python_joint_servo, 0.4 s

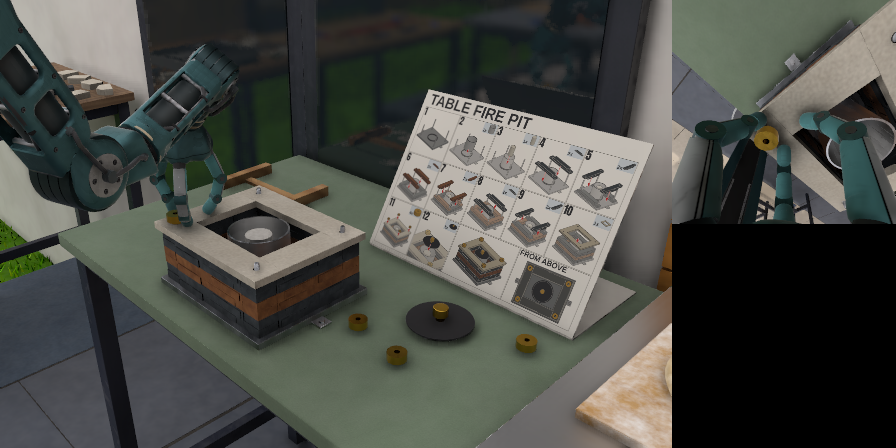R joints 3 20 90 42 -107 102, 491 45 131, 0 0 -100, -3 -100 0, 45, tips 0 -32 153, 26 15 153, -26 15 152. Torso joints 826. Base. Camera -330 -630 603, 81 40 -44, 44 -90 -2
arm.servo_j([0.061, 0.358, 1.573, 0.733, -1.868, 1.786])
arm.gripper.move(0.045)
arm.move_thumb(0.000, -0.032, 0.153)
arm.move_index(0.026, 0.015, 0.153)
arm.move_middle(-0.026, 0.015, 0.152)
torso.move(0.826)
base.move(0.000, 0.000, 0.000)

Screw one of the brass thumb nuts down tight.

arm.servo_j([0.031, 0.312, 1.638, 0.740, -1.877, 1.802])
arm.gripper.move(0.013)
arm.move_thumb(0.000, -0.017, 0.148)
arm.move_index(0.007, 0.004, 0.145)
arm.move_middle(-0.007, 0.004, 0.145)
base.move(0.000, 0.000, -0.001)
